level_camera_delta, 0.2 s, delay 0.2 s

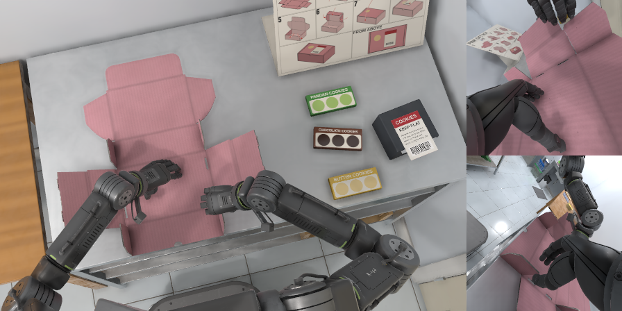R -30 1309 271, -4 98 20, -98 0 -19, 26, tips 13 20 105, 17 59 105, 4 59 105, -11 59 102, -24 62 92. L -181 1389 342, 2 100 3, -79 3 -61, 81, tips 13 10 103, 18 -89 104, 3 -90 106, -10 -90 102, -24 -88 86. Base. Camera 1402, 0 96 29, 100 0 0

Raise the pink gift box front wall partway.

R500515503500500500492t500506499i500498500m500499500r500495500l500495500 L499514499496500502500t501495501i500500500m498500502r500501500l500500500
